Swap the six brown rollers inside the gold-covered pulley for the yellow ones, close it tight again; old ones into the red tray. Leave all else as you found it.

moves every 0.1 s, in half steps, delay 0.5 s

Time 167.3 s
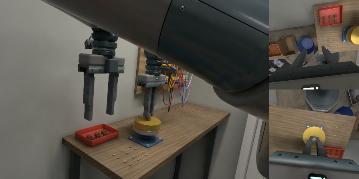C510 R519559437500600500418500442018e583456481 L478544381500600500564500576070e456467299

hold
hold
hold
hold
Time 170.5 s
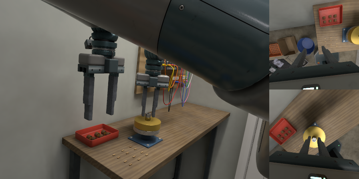C510 R519559437500600500597500522031e584474489 L477544381500600500564500576070e456467299

R501498498500594500500
R501498498500628500500e497480492
R501498498500646500500
R501498498500650500500
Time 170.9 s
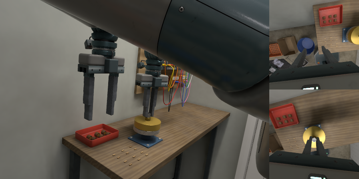C510 R519559437500600500589500546018e585475489 L477544381500600500564500576070e456467299

R501498498500652500500e496472489
R501498498500652500500
R501498498500654500500
R501498498500654500500e496470486
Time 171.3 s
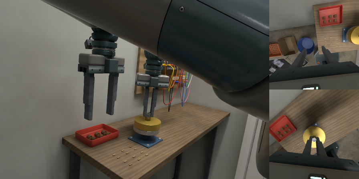C510 R519559437500600500600500502018e584473489 L478544381500600500564500576070e456467299

R501498498500654500500
R501498498500652500500
R501498498500652500500e497464482
R501498498500652500500
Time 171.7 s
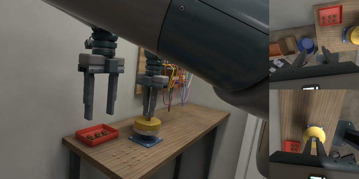C510 R519559437500600500562500422018e584468487 L478544381500600500564500576070e456467299

R501498498500652500500
R501498498500654500500
R501498498502654501500e493460475
R501498498502654501500
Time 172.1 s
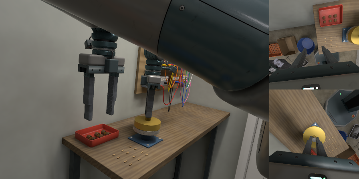C510 R519559437500600500495500400018e584464485 L478544381500600500564500576070e456467299

R501498498502650501500e491456468
R501498498502636501500
R500498500500620500500
R501498498500606500500
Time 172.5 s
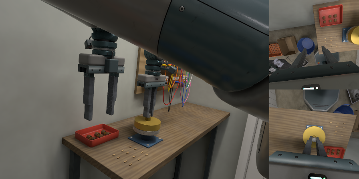C510 R519559437500600500423500436018e584458482 L478544381500600500564500576070e456467299

R500498500500596500500e490470472
R500498500500570500500
R502498501500544500500
hold
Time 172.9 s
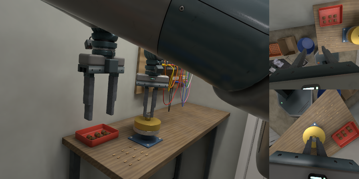C510 R519559437500600500401500516018e583450477 L478544381500600500564500576070e456467299

R502498501
hold
hold
R502498501502504501521
